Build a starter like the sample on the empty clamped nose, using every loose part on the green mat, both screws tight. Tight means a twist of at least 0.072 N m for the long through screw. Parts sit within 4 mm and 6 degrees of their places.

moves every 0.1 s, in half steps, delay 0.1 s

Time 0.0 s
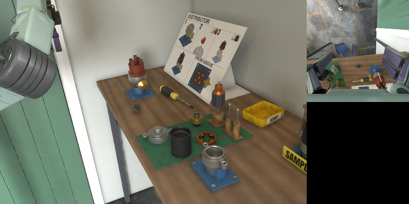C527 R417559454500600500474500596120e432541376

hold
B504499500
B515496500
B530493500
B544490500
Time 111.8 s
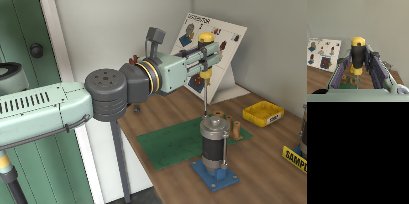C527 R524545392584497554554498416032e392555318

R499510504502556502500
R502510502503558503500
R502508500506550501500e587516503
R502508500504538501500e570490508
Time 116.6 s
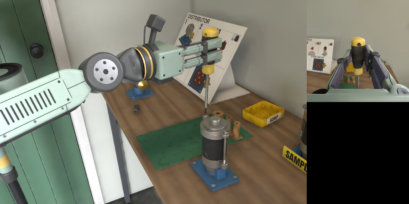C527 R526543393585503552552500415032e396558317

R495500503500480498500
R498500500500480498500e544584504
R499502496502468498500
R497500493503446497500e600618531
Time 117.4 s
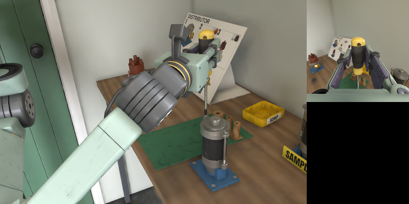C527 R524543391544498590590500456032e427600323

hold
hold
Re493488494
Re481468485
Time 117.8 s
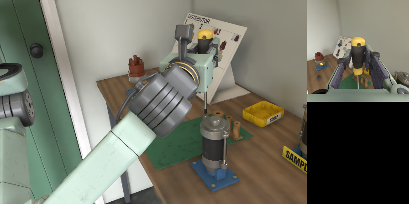C527 R524543391542498591591499458032e428600323

R500498500e466442476
Re461428475
Re464426479
Re465422484
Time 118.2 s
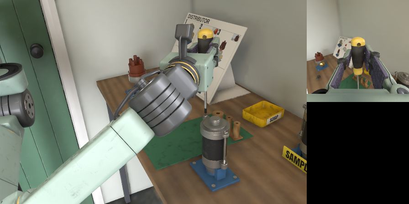C527 R524543391542498591591499458032e422590319

hold
hold
Re466404496
Re459374499
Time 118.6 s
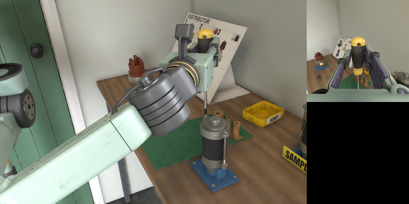C527 R524543391542497591591499458032e415573317

hold
hold
hold
hold
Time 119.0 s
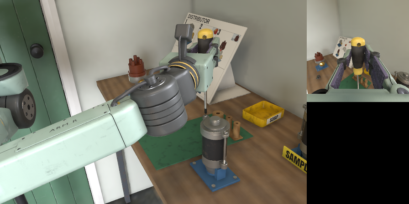C527 R524543391542498591591499458032e412564317

hold
R500504500502500500500
R498506498504498501500
R498508498
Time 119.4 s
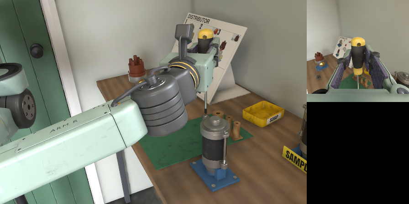C527 R524544391542497591591500458032e412565317

R500508500e498502500
R500510502e496502499
R500510500e494502499
R500508500
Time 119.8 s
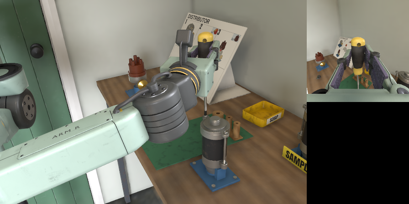C527 R524545391541496591591500459032e412566317

hold
hold
R500508502500510500500
R500508502500522500500
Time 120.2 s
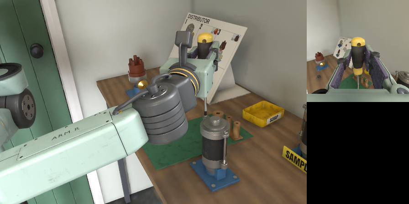C527 R524545391544496590590500456032e411566316

R499508504500536502500
R499508504500546502500
R499508504500552502500
R500508502501550504500
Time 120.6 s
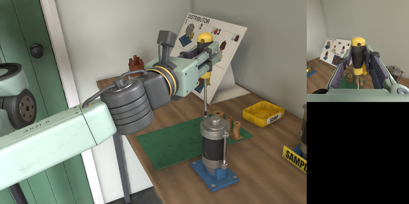C527 R523545392568495573573499432032e398563316

R500508502501542504500
R500508502499532504500
hold
R500508500501508504500
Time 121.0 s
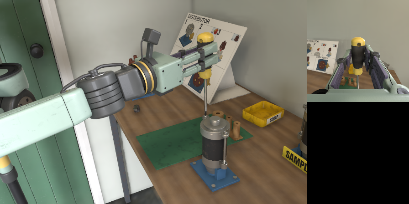C527 R523545392582495557557499418032e392558317

hold
hold
R502508500499494504500
R502506500499488504500
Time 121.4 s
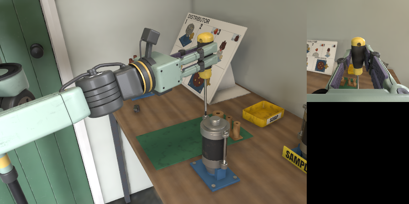C527 R523545392583495556556499417032e392557317

R500506500501490504500
hold
R500506500500498502500
hold
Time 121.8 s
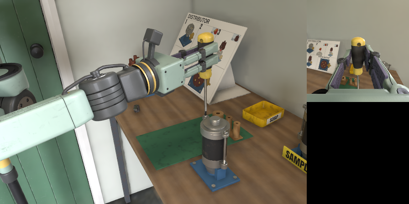C527 R523545392579495561561499420032e393559317

hold
R500494502
R500482500
R502462492500496502500
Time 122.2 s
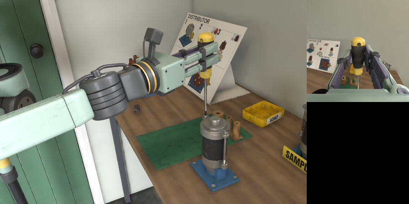C527 R523544392579496561561500421032e393557317

R506454481500490500500
R517466463500480500500e523498499
R525484446500472500500
R527496436502468498500
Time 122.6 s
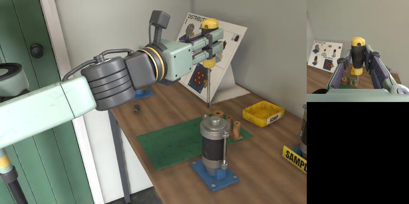C527 R526536384570497571571500430032e397555317

R524502438502470500500
R520506449500474500500
R515514462500480500500
R509524477500488500500
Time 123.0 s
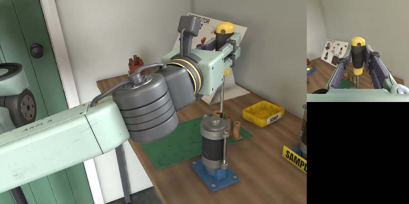C527 R530537374556496582582500443032e406560317

R504528491e506512499
R500522498
R500516500
hold
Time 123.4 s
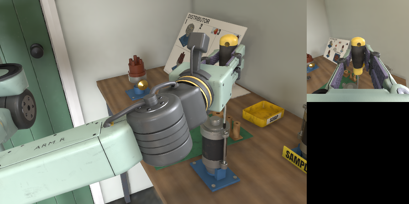C527 R531542372554496584584500446032e410564317

hold
hold
R500502502500500498500
R502504500503500497500
R502508500
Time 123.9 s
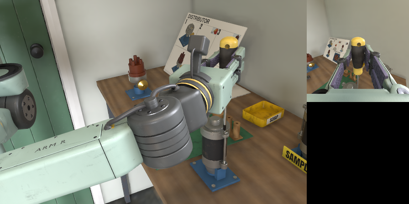C527 R531543372554496584584500446032e410565316

R502510500
R500510500
R500510500
R500510500
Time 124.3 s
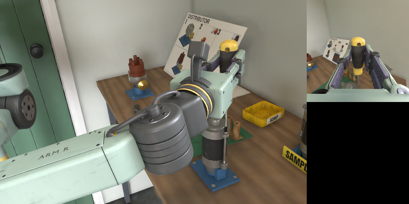C527 R531545372554495584584499446032e410567316

R502510502
hold
hold
R502510502500512502500
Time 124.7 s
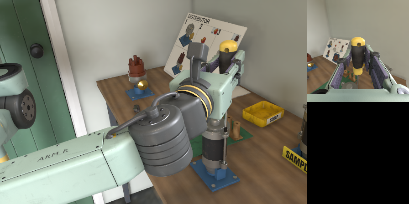C527 R531545372554494584584499446032e410567316

R501510504500526502500
R499510504500542502500
R499508504500552502500
R499508504502558502500
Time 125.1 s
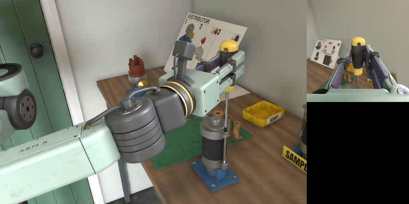C527 R531545373575494566566499425032e398565316

R499506504502558502500
R499506504502558502500
R501506504502562502500e483412523
R501506504503564503500e511410525
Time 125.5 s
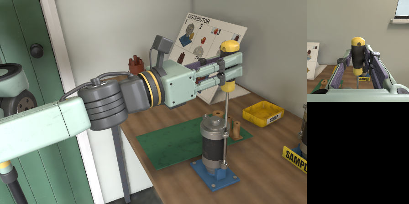C527 R531545374595493531531498405032e390552319

R500506502503560503500e536432521
R500508502502546502500e541460511
R500508500503526503500e532486505
R500508498503516503500e524496501
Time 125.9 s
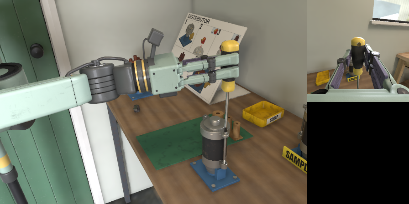C527 R531545374600493503503499400032e395544321

R500508500503514503500e522496501
R500508500502516502500e524494501
R500508500502514502500e525494506
hold
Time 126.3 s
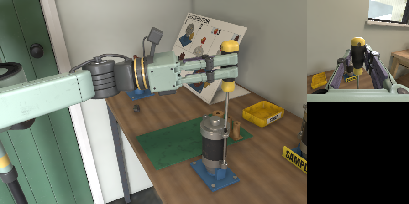C527 R531545374600493495495499400032e399544321

hold
hold
R502506498502498502500
R500506498502492502500
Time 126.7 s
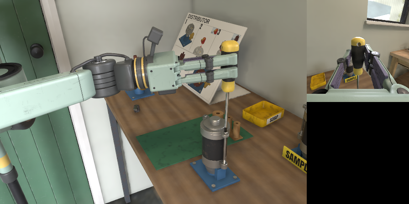C527 R531545374600494495495499400032e399545321

R500506500502492502500
hold
hold
R500506500502490502500
